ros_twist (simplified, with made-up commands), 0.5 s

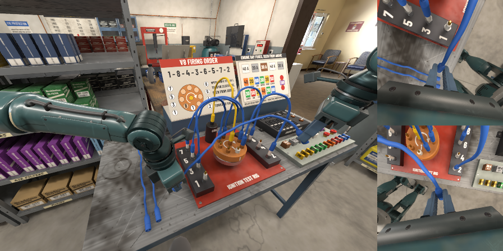R 394 -346 1113, 17 16 -97, 66 -75 -1, 14. L 343 21 993, 10 -19 -98, -89 -46 0, 14. Base. Camera 118 -5 1342, 83 -4 -55, -5 -100 0

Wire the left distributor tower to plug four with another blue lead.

right_twist: {linear: {x: 0.123, y: -0.110, z: -0.068}, angular: {x: 0.22, y: -0.24, z: 0.23}}
right_gripper: {position: 0.000}
left_twist: {linear: {x: 0.029, y: -0.120, z: 0.050}, angular: {x: -0.27, y: -0.20, z: 0.65}}
left_gripper: {position: 0.000}
cmd_vel: {linear: {x: 0.000, y: 0.000}, angular: {z: 0.000}}
